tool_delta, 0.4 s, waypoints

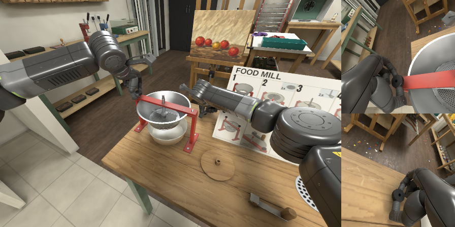R 169 459 523, 0 100 0, 67 0 74, 12, tips 17 26 106, 18 64 108, 7 43 73, -10 40 65, -21 39 59. L -138 288 453, 0 100 0, -5 0 -100, 11, tips 17 -28 107, 18 -64 108, 6 -45 63, -10 -43 56, -22 -42 50. Base. Camera 1278, -1 65 76, 100 2 0

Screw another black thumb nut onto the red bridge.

R499500500501499500488t501508498i502491497m500500496r500500496l501501496 L500501499500500499489t500494497i501509496m500500500r500500500l500500500 B500500500
